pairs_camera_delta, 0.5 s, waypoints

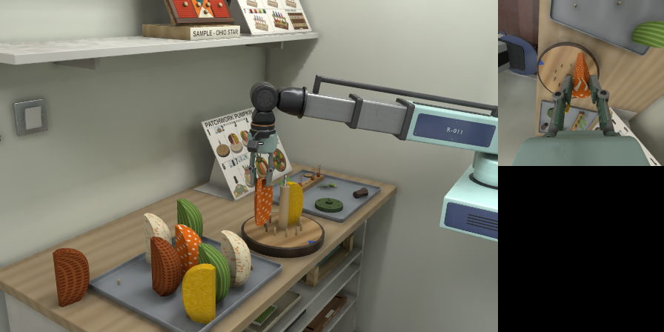R 33 37 1316, -2 95 32, -97 -10 22, 30. Base. Camera 661, 2 -95 -32

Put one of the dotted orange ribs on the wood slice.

position x=+17 y=-22 z=+58 rotation rx=+1.1 ry=-47.6 rz=-15.9 grip=-29 | base forward=+0 left=+0 turn_left=+0.0
